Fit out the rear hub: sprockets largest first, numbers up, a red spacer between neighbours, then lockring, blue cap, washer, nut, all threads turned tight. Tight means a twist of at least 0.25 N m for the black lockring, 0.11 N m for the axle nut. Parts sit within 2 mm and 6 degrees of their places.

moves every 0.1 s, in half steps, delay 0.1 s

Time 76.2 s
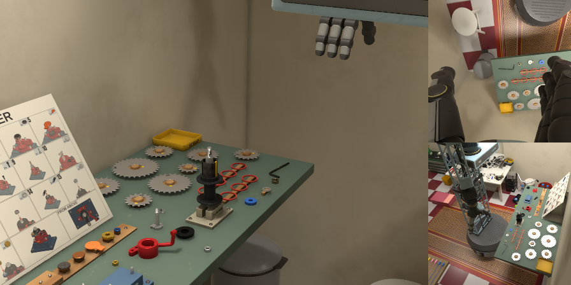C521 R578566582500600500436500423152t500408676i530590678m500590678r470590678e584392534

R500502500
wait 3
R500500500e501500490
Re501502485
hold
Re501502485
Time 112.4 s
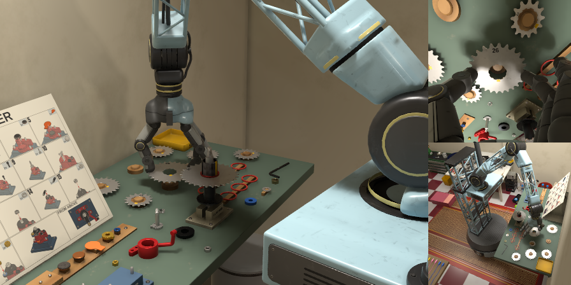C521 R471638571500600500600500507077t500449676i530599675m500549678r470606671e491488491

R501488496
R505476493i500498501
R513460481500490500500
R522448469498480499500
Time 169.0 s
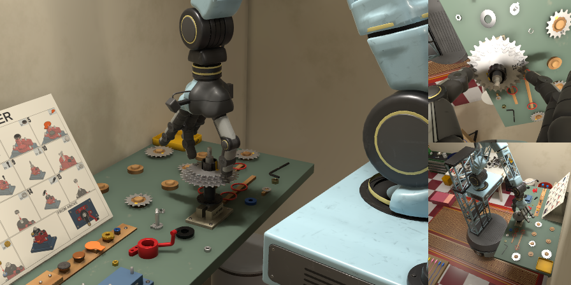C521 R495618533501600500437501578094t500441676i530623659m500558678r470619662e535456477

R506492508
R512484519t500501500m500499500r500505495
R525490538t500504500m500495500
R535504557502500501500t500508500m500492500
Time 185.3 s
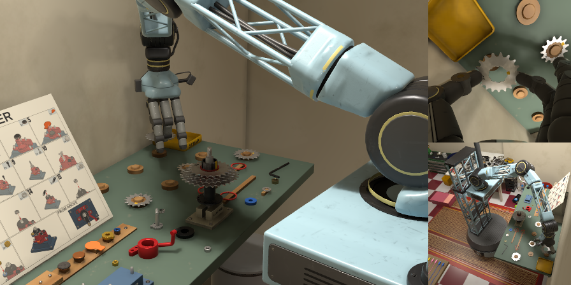C521 R461633616499600501538501407057t500458667i530598675m500539670r470595676e479520510

R535454406498490499500
R539454403498490499500e512418419
R541454404499488497500e514422418
R538454405499488497500e522424421
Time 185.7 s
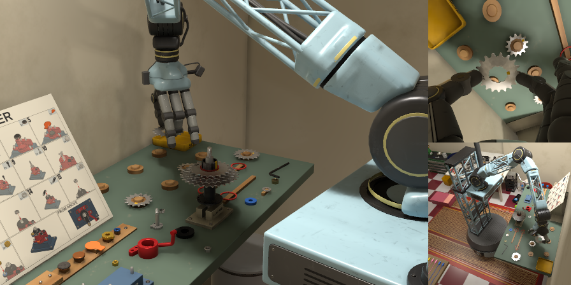C521 R469623598499600501544502410057t500458667i530598675m500539670r470595676e481502494

R538454405499488497500
R538454405497490497500
R536454405496490499500
R538454405498488499500
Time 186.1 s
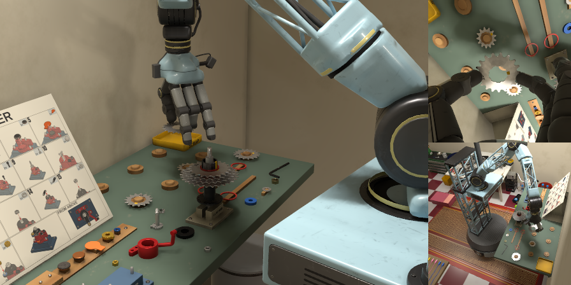C521 R477613577499600501552501415057t500458667i530598675m500539670r470595676e487486477

R540454406499488497500
R537454407497490497500
R537456409497490497500
R539460410499490497500
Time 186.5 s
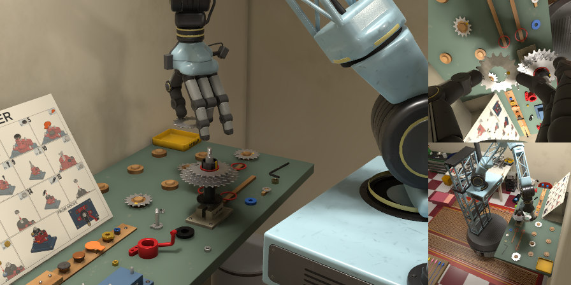C521 R485602557499600501559501419057t500458667i530598675m500539670r470595676e500470461

R537478407498488499500
R537502409498488499500
R528540434499490497500
R513572462499490497500
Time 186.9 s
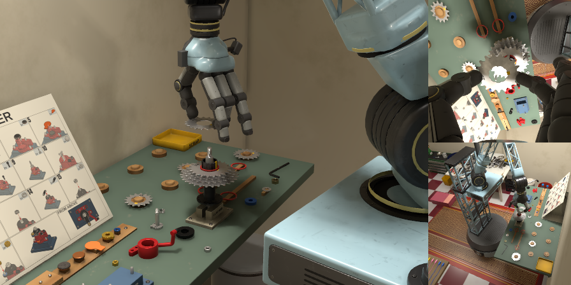C521 R494598537499600501565501424057t500458667i530598675m500539670r470595676e516459447

R503578486499490497500
R501564496498490499500
R503540499i500498500
R500524500
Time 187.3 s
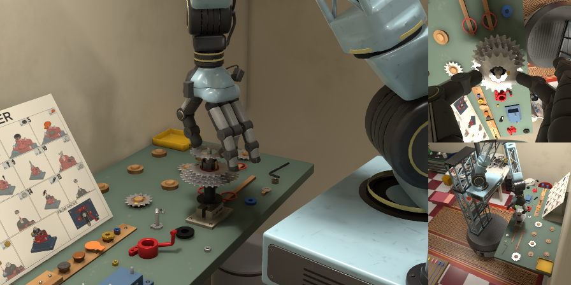C521 R496612532501600500571499430057t500458667i530598675m500539670r470595676e511462451

R500512500i500498501
hold
hold
hold
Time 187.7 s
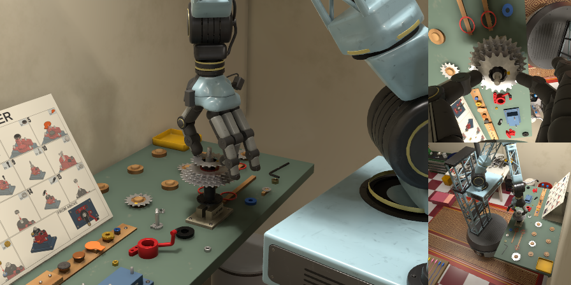C521 R496615532500600500571499430057t500458667i530596676m500539670r470595676e509463453

hold
R497504501503500499500
R497506501
R498508499
R502508501
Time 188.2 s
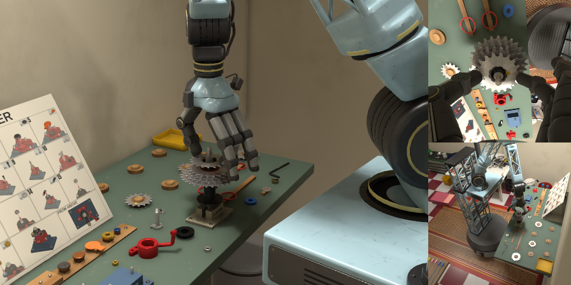C521 R495615532501600501571500430057t500458667i530596676m500539670r470595676e508464452

R500502500
hold
hold
R502502501
hold
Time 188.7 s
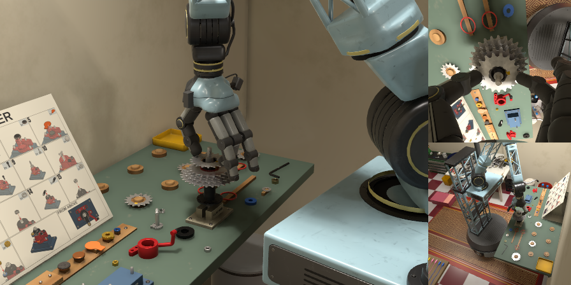C521 R495615532501600501571500430057t500458667i530596676m500539670r470595676e508464452

hold
hold
R500504500
R500506500
R500508500
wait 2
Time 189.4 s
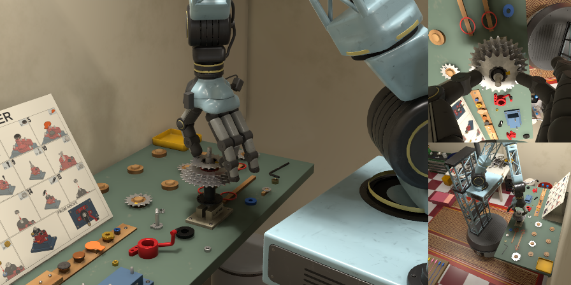C521 R495616532501600501571500430057t500458667i530596676m500539670r470595676e508464453

hold
R498508499
R498514499
R498514499
R498512499
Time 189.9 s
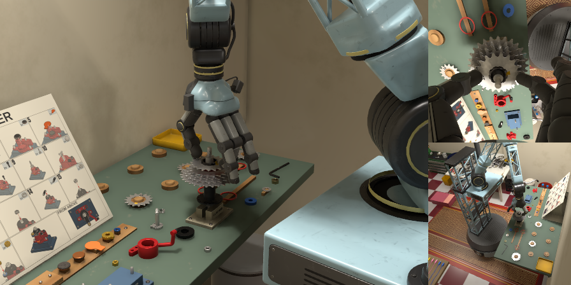C521 R495617532501600501571500430057t500459667i530596676m500539670r470595676e507465453

Rt500506500i500507496m500491499r500507497
Rt500501502i500520488m500498502r500520489
Rt500497503i500521487m500504503
Rt500497503i500519487m500505503r500518488
